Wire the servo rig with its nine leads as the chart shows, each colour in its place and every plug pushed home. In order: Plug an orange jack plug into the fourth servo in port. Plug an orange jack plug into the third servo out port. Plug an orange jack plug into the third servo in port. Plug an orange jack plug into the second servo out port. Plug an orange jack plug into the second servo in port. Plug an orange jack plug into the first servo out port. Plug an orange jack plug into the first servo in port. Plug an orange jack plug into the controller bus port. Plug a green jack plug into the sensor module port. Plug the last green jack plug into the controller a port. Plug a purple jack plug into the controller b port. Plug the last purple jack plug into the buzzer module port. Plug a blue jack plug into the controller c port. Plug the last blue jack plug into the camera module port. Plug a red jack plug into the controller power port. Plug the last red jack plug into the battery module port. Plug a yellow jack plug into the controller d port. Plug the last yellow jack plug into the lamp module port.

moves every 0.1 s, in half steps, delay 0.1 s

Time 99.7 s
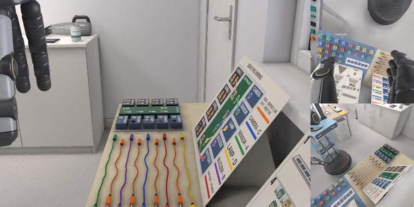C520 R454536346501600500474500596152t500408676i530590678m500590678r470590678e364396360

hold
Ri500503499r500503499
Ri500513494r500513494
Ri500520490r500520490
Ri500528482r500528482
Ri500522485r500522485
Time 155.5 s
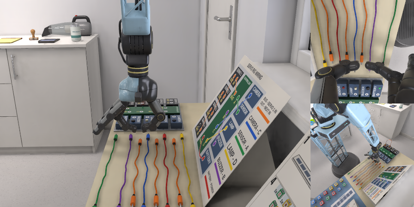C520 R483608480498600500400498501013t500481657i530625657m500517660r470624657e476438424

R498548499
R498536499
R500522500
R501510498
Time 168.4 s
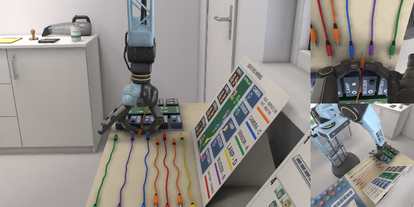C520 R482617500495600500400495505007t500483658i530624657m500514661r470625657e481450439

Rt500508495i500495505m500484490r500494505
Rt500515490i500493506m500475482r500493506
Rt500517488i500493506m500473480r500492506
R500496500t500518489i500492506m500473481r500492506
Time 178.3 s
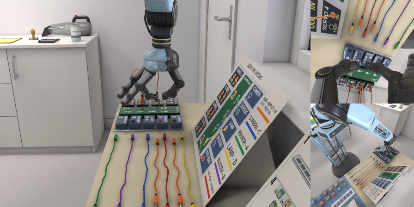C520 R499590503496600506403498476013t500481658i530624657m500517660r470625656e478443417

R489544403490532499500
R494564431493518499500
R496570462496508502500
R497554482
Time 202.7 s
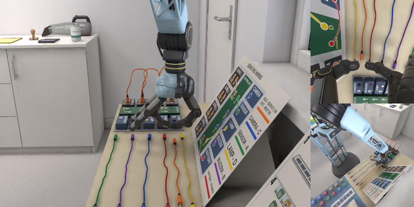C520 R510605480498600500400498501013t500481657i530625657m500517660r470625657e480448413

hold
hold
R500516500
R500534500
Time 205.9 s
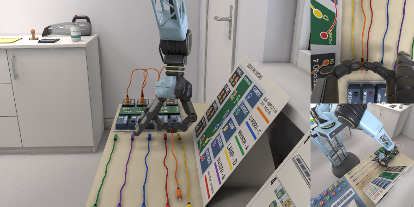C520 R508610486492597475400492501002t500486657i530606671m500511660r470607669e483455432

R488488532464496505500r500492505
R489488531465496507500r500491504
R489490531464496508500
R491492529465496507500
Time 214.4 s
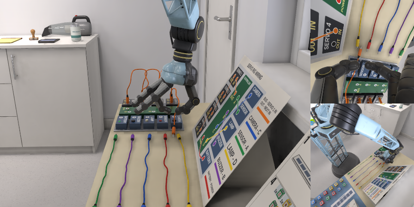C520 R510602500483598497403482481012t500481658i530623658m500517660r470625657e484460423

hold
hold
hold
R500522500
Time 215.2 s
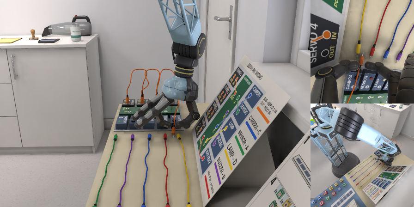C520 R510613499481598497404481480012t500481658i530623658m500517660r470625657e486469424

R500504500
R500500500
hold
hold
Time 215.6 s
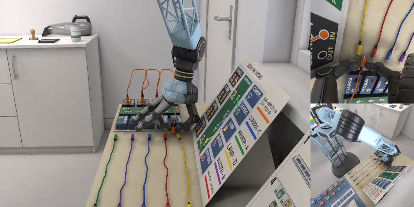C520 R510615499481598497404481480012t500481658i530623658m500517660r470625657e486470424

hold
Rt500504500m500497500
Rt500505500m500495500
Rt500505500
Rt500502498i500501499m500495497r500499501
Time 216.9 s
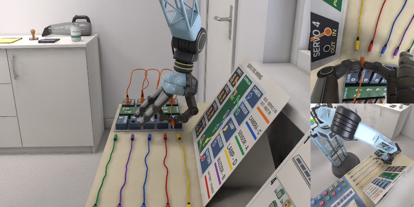C520 R509606501480598503404481482004t500485657i530609669m500512660r470611667e485465419

R440494559523514504500i500497502r500492505
R436500564523516504500i500497502r500492505
R435500563523516504500i500496502r500492504
R434502564523516504500i500498501
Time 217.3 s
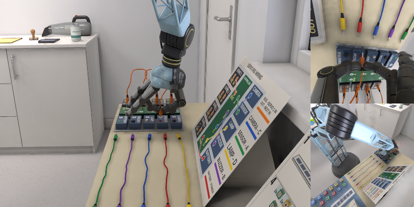C520 R498603513480596519402482488004t500485657i530607671m500512660r470602673e484463416

R436502564521516503500
R436502564523516501500i500497501r500497501
R442502558521514500500
R453502544517510502500
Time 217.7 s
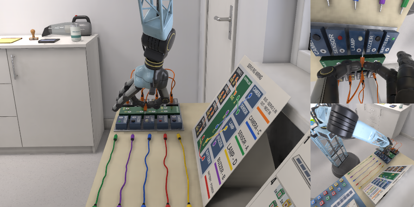C520 R485603527482592536402481497004t500485657i530604673m500512660r470596676e484462418

R472500529511506502500i500495502m500472480
R487500512
R497500503503502500500i500495502
hold
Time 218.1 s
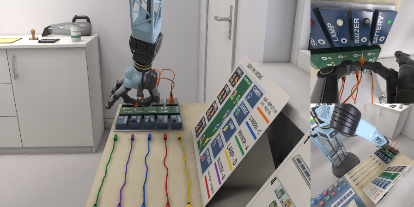C520 R478603534483588544402481501003t500486657i530598675m500512660r470594676e484461422

hold
hold
Ri500514493r500513493
Ri500518490r500518490
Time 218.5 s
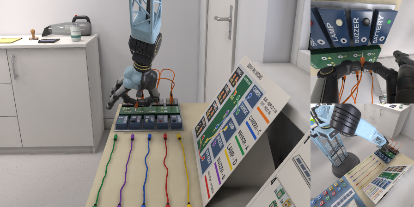C520 R478603534483588545402481501003t500486657i530596676m500512660r470595676e484461422

Ri500517490r500518490
Ri500517488r500517489
Ri500515488r500514490
Rr500512490
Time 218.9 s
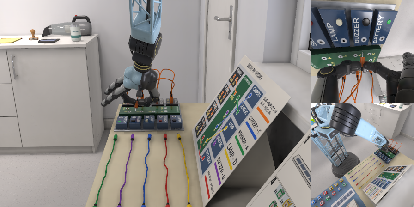C520 R478603534483588545402481501003t500486657i530622660m500512660r470619662e484461421

hold
Ri500505495
hold
hold
R498510496493498499500
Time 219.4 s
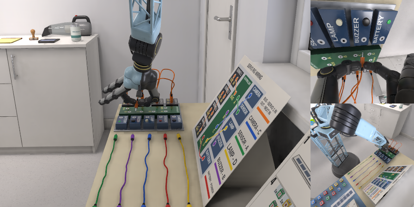C520 R478603534483588545402481501003t500486657i530624658m500512660r470623659e484461421

R499520492484496500500
R499522492482496500500
R501518487483498498500
R498504477482498493500
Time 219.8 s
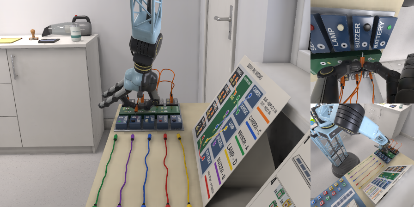C520 R478607531483592534402481501003t500486657i530624658m500512660r470623659e484460429

R498490469481496489500
R499486459479496484500
R500486455479498484500
R498474472486500488500
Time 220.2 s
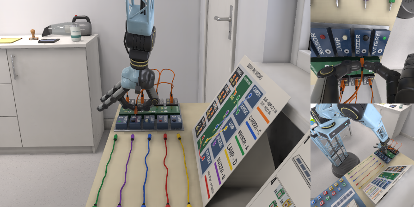C520 R477606525490597523401489500004t500485657i530624657m500513660r470623659e480449439

R501456493495498493500
R513434506507492492500
R527426518515482492500
R543450530512470495500
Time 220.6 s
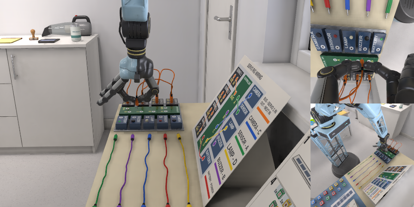C520 R479596524496597523400496497004t500485657i530624657m500513660r470623659e475437442

R558482537507460498500
R565500544503454500500
R570502548500450500500
R573502550500448500500
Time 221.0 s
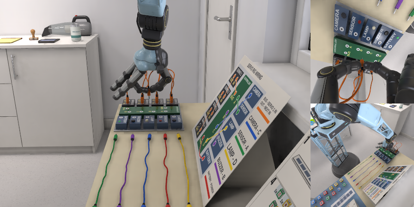C520 R491591532490596525406499467004t500485657i530624657m500513660r470623659e480448429

R568514546502452501500
R555532537502460501500
R534544525501474498500
R516548512
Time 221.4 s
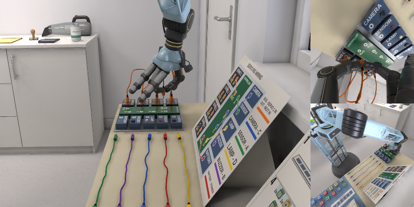C520 R504595540481596521422498438004t500485657i530624657m500513660r470623659e486469431

R503536503
R498518499
R500504500
hold
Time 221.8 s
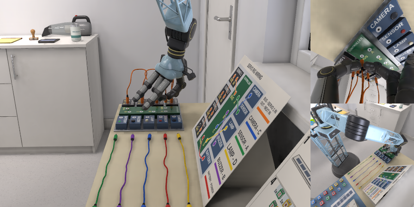C520 R506601541481596521423499437004t500485657i530624657m500513660r470623659e487476433

hold
R499506502499500502500
R497512503496500505500
R497516503
R500516503497500503500
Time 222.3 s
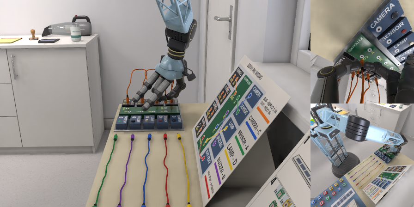C520 R505602541480596520423497437004t500485657i530624657m500513660r470623659e487477435

R500514500
R500514500
R500516500
R500518500
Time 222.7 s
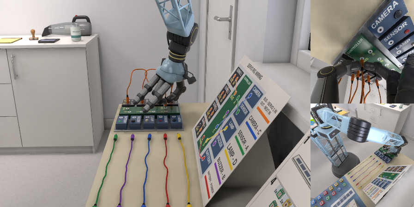C520 R505605542479596518423495437004t500485657i530624657m500513660r470623659e487480436

R498520499
R498522499
hold
hold
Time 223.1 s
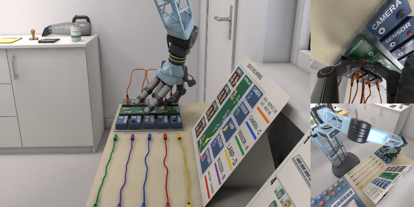C520 R505607542479596519423495437004t500485657i530624657m500513660r470623659e487482436

Rt500509495i500502498m500484491r500503498
R500510500t500500501i500501500m500499500r500501500
R500508500t500499500m500500501
R498504499m500501500r500499501
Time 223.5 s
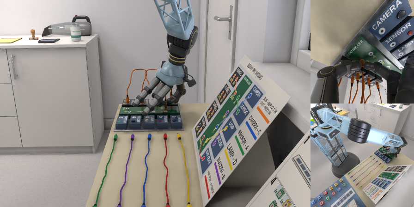C520 R506607541479596519423495437004t500485657i530624658m500513660r470624657e487482436

R499496502t500498500i500499501
R501488498t500498500i500501500m500501500
R509476489t500496500m500503500
R518458479t500497500
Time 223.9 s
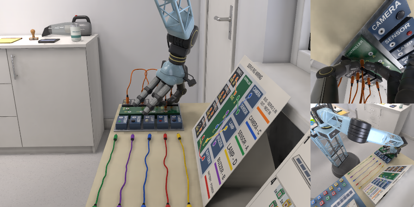C520 R506606541479596518423495437008t500483657i530625657m500515660r470623659e487481436

R524432473t500498500r500501499
R521412470
R503406460497508497500r500502498
R482418445495520496500r500502498
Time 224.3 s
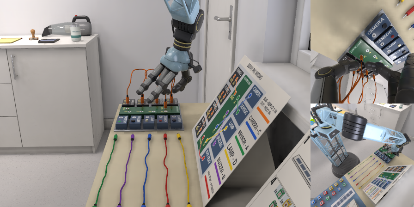C520 R510591535480596519422496437012t500481657i530623658m500517660r470622659e486473430

R448454431492532493500t500500501
R419490422490542494500r500503497
R405510420487546494500
R405512420487546494500r500504496
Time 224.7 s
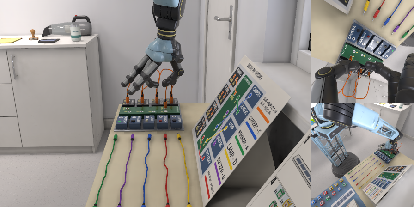C520 R497584521489598517409497459013t500481658i530623658m500517660r470622660e481451420

R408512423486546495500i500502498
R411512425486544498500
R413514427484544500500
R413520424484544500500
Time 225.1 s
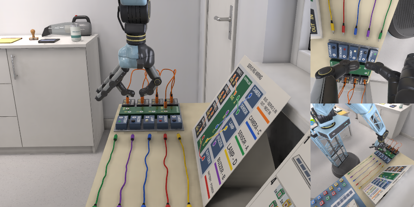C520 R478587504497600509400498492013t500481658i530623659m500517660r470622660e472429427

R420532430486540501500
R442560444489528501500r500503497
R468580461493516502500
R484576476496506502500
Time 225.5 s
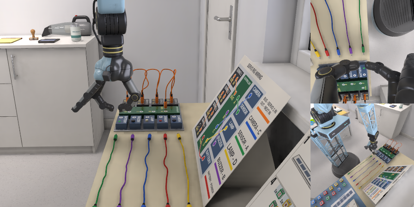C520 R463597491499600502401498517013t500481658i530623659m500517660r470621660e466421443

R493554486r500505496
R498526493
R501508498r500504497
Rr500501499
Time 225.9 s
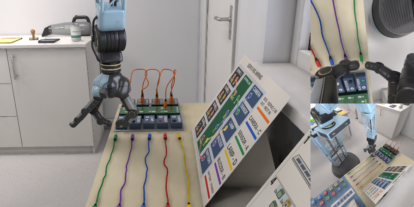C520 R462607489498600501402498519013t500481658i530623659m500517660r470625657e469429450

hold
R500504500500496500500
R500520500500484500500
R501538498499474502500r500502498
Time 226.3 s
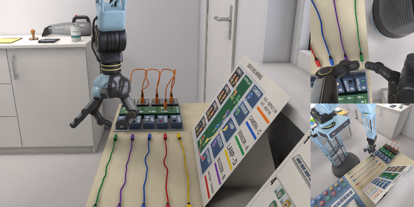C520 R462607489498600501401498516013t500481658i530623659m500517660r470623658e469429451

R501548498499474502500
R500546497500480500500
R498532499498488499500
R500520500
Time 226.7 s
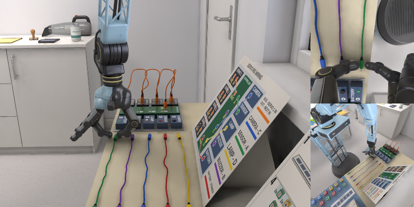C520 R462617488497600500400497499013t500481658i530623659m500517660r470623659e473439454

hold
hold
Rt500499501
hold
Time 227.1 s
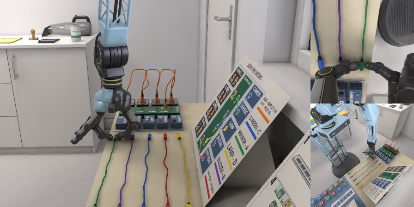C520 R462618489498600499400498499012t500482657i530623659m500517660r470623659e473439455

Rt500501501i500502498m500498500r500502498
Rt500504500m500495500
hold
Rt500504500m500495500
Rt500502499i500502498m500494497r500502498
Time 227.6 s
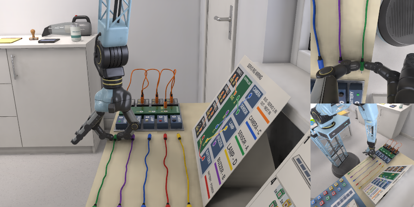C520 R462618488498600499400498499007t500484657i530622659m500514660r470622659e473439455

Rt500509494i500499501m500483489r500499501
Ri500496503m500483489r500496504
Rt500508496i500495504m500486493r500495504
R498496499t500506498m500490496
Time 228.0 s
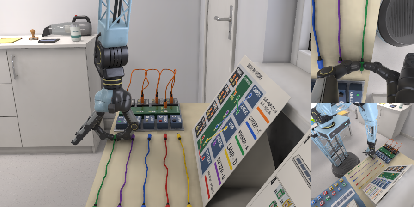C520 R462618488498600499400498499004t500485656i530620661m500512659r470620661e473439455

R500484500i500496503r500497502
R502472501497500500500t500505497m500491495r500497502
R503466508489500498500t500503498m500494497
R502472513477500499500t500502499m500496498r500498501
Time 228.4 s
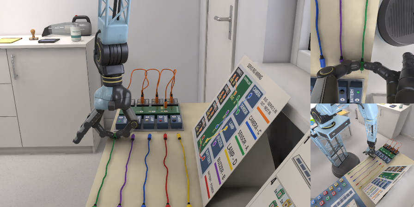C520 R462614488498600498400498499004t500485657i530615665m500512660r470615665e471435456

R501482517469500499500i500501499r500501499
R501488517465500501500t500503499m500496498
R501490517465500501500m500495498
R501490517463500500500t500504498m500494497
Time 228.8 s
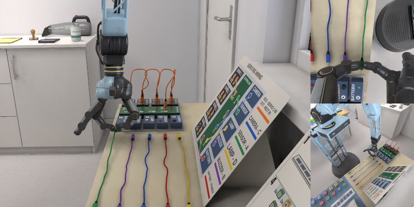C520 R463611490498598479400498499004t500485657i530615665m500512660r470614665e470436462

R501490517464500498500t500505498m500493497
R503490518464500498500
R501492517463502500500t500506497i500499501m500492496r500499501
R501492517463500500500i500498501m500490495r500498501
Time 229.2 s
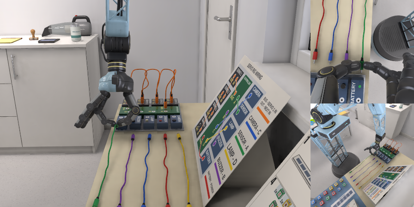C520 R463608493498590456400498499003t500485658i530615665m500512660r470615665e468442474

R501492514469500499500
R501492511474500499500t500507496i500497502m500489494r500498502
hold
Rt500508495i500498502m500487493r500498502
